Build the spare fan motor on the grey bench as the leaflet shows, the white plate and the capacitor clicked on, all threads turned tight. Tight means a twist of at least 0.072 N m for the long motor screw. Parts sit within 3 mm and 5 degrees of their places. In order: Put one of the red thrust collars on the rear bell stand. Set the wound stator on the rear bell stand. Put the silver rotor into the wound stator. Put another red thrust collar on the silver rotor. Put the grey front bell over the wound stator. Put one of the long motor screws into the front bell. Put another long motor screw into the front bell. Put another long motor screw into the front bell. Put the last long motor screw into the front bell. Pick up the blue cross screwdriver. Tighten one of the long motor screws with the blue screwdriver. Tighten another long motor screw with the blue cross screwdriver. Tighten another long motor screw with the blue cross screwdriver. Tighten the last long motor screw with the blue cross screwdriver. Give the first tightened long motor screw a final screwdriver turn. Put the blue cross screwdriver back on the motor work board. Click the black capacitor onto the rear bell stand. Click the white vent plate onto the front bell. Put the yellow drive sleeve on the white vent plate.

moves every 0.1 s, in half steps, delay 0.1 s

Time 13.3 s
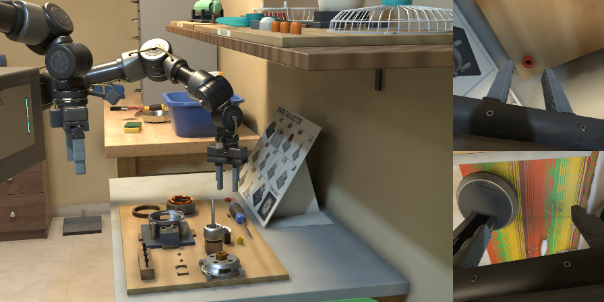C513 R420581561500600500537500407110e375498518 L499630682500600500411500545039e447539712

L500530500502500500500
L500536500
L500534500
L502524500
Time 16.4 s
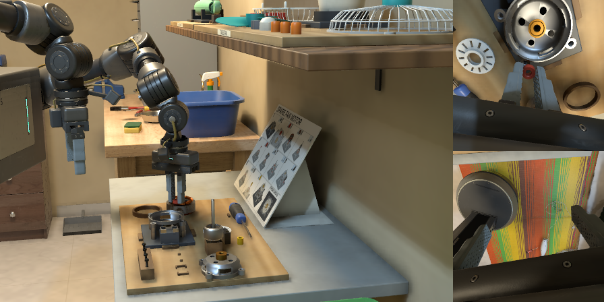C513 R420581561500600500537500407110e375498518 L465619618500600501410500545016e440532674

L476524456
L491530481
L499522496
L500510500
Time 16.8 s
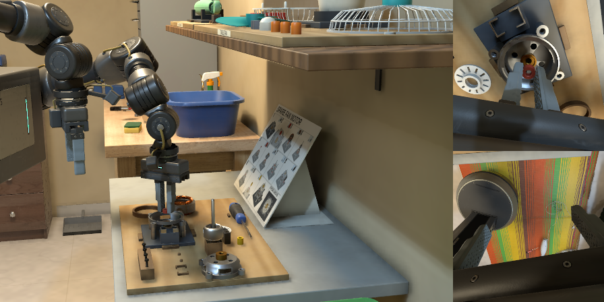C513 R420581561500600500537500407110e375498518 L461622610500600501410500545016e437535665

hold
hold
hold
L500504502
L500508500500502500500
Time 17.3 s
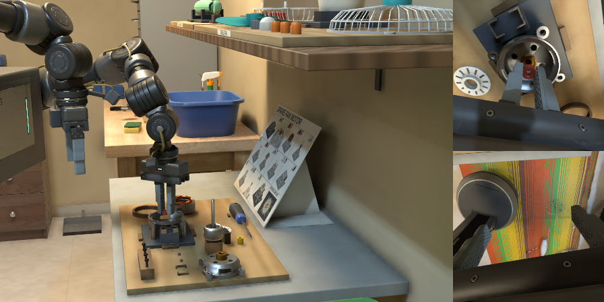C513 R420581561500600500537500407110e375498518 L461623610500600500411500545016e438536665

L500512500
L498512500
L500512500
L500512500
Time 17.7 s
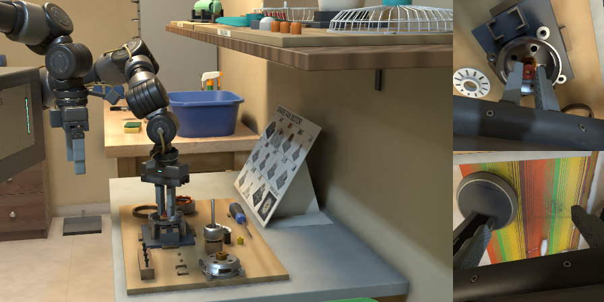C513 R420581561500600500537500407110e375498518 L461624610500600500411500545016e438537664

L500514500
L500514500
L500512500
L500512500
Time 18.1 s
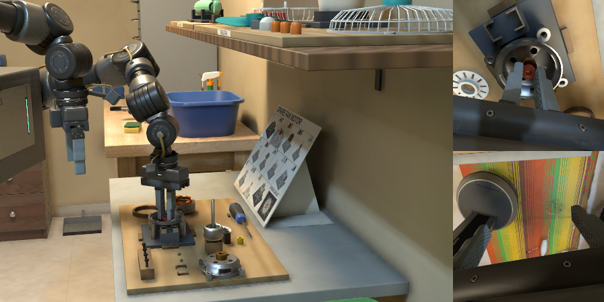C513 R420581561500600500537500407110e375498518 L461627610500600500411500545016e438538664

L500512502
L500514502
L500512500
hold
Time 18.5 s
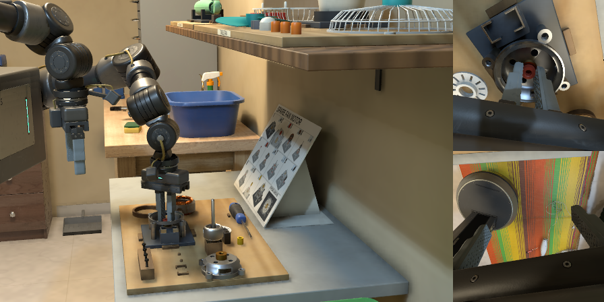C513 R420581561500600500537500407110e375498518 L461629610500600500411500545016e438540664

hold
hold
L500502500
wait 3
L500502500500500500510
hold
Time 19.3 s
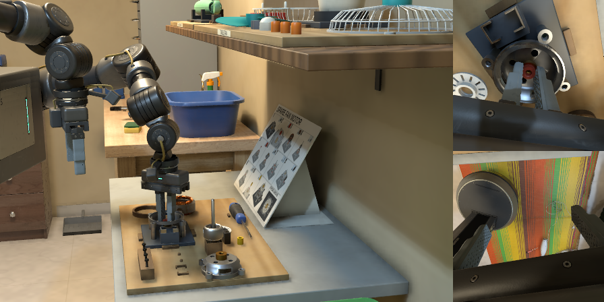C513 R420581561500600500537500407110e375498518 L461629610500600500411500545016e438540664

hold
hold
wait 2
L500488500
L500468500
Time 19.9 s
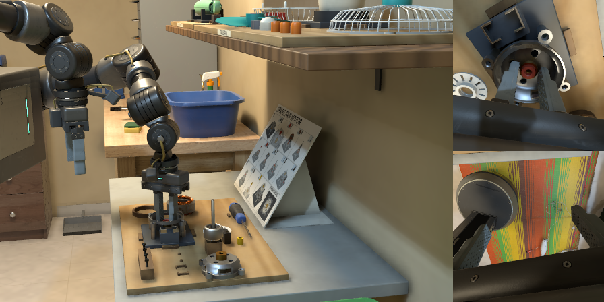C513 R420581561500600500537500407110e375498518 L461629610500600501411500545026e438540664

L498436502
L500414510500500500540
L502424532500500500540
L505456560500500500540
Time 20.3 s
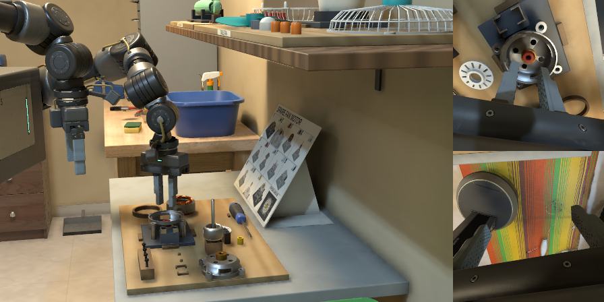C513 R420581561500600500537500407110e375498518 L461615611500600500411500545028e437532666

L510498590500500502540
L515522609500500502540
L515536617500500502536
L513536620
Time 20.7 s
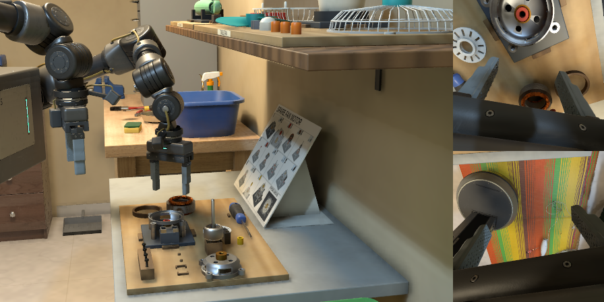C513 R420581561500600500537500407110e375498518 L463615629500600500411500546085e441528681

L511534618500500500500
L510532610
L508528588
L506520558
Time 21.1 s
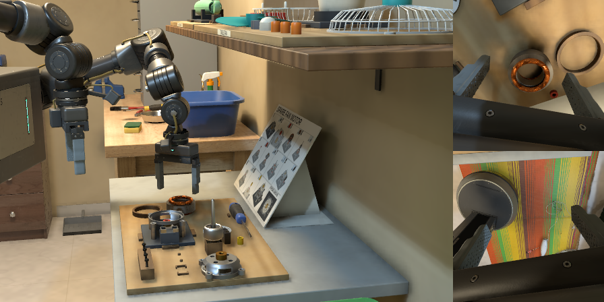C513 R420581561500600500537500407110e375498518 L465621651500600500411500546100e445530703

L503510528
hold
hold
hold
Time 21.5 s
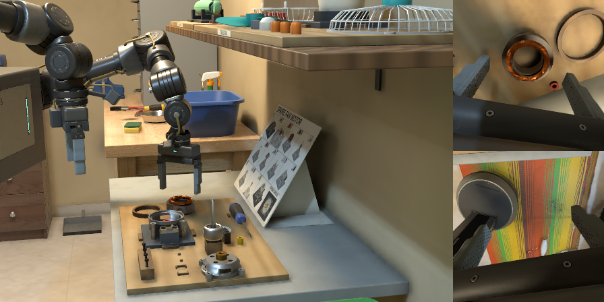C513 R420581561500600500537500407110e375498518 L466623657500600500411500546100e446532710

hold
L500512500
L502524500
L502544500
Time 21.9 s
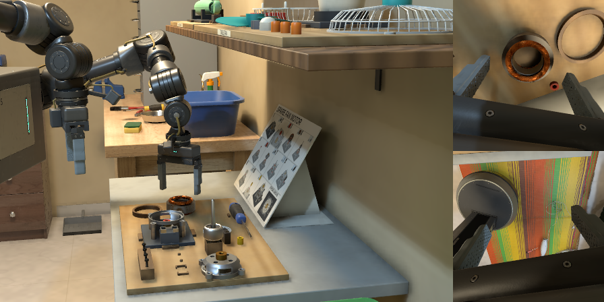C513 R420581561500600500537500407110e375498518 L466624657500600500411500546100e446532710

L502554502
L500550502
L502538500
L500520500
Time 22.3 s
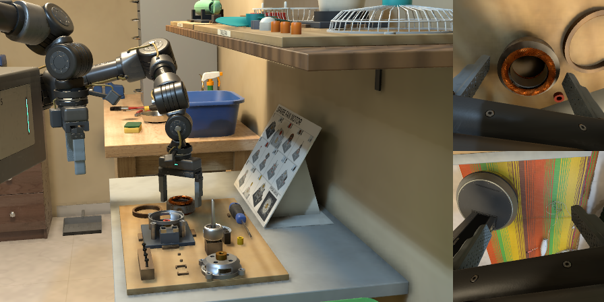C513 R420581561500600500537500407110e375498518 L466633657500600500411500545100e447538709

hold
hold
L500500500500498500466
hold
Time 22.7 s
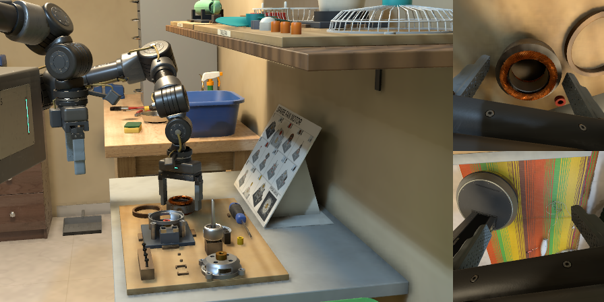C513 R420581561500600500537500407110e375498518 L466634657500600500411500545100e448539709

hold
hold
hold
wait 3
L499490494
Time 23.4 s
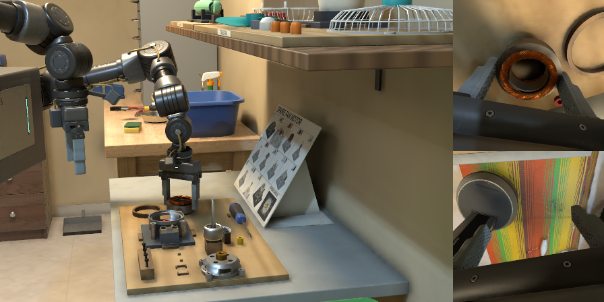C513 R420581561500600500537500407110e375498518 L466634657500600500411500545079e448539709

L498474486
L496452464
L492436443
L489430419
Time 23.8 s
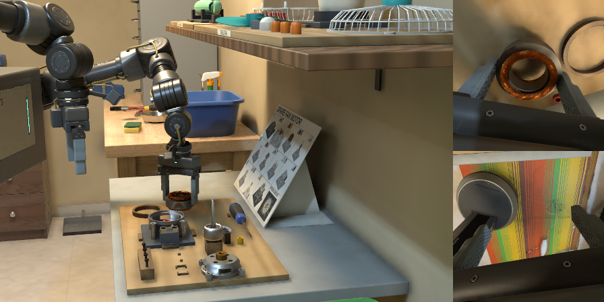C513 R420581561500600500537500407110e375498518 L466628653500600500411500545079e447537707

L489434402500502500500
L487448395
L487460393
L486472389
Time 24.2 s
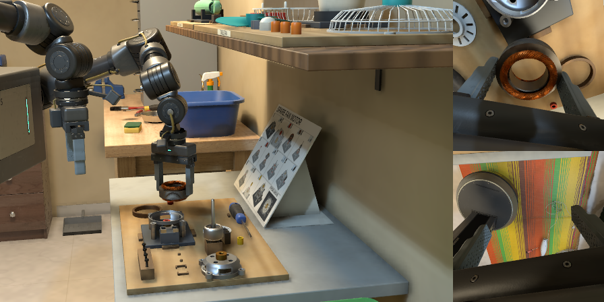C513 R420581561500600500537500407110e375498518 L464616634499600501411499545079e444530691

L486482389
L488502409
L492518430
L496528464
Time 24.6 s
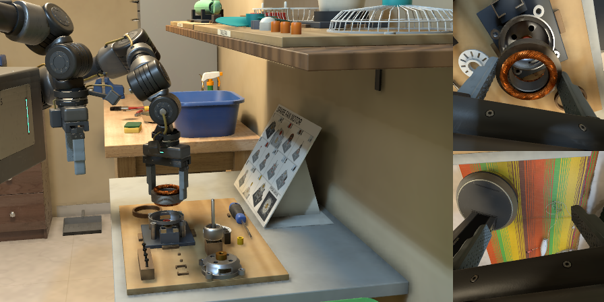C513 R420581561500600500537500407110e375498518 L461614614499600501411499545079e438530670

L498524486
L500514500
hold
hold
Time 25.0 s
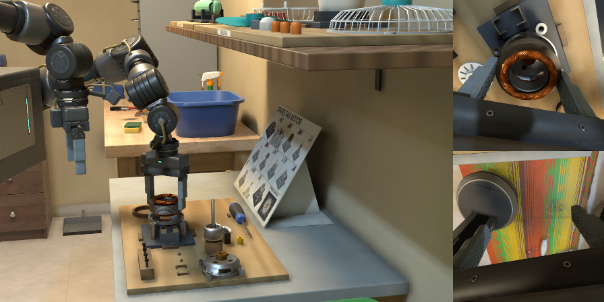C513 R420581561500600500537500407110e375498518 L461619610500600500411499545079e437534665

hold
L498502502
L498506502
L498508502
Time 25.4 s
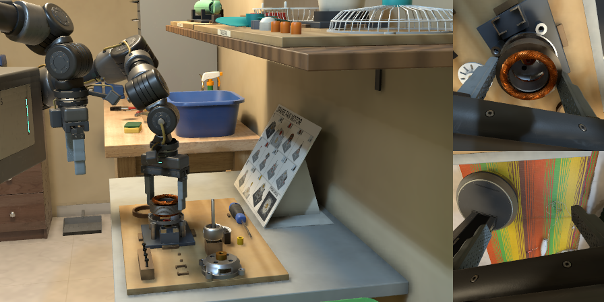C513 R420581561500600500537500407110e375498518 L461619610500600500411500545079e437534665

L500508500
L500510500
L500510500
L498510500
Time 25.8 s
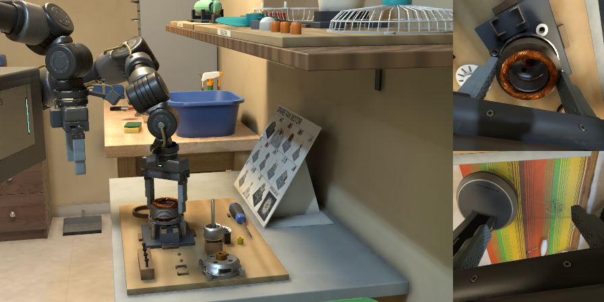C513 R420581561500600500537500407110e375498518 L461621610500600500411500545079e438535665

L498510500
L498510500
L500508500
L500506502
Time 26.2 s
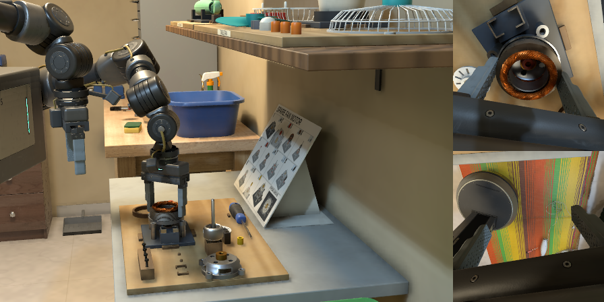C513 R420581561500600500537500407110e375498518 L461623610500600500411499545079e438537665

hold
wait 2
L500498500
hold
hold
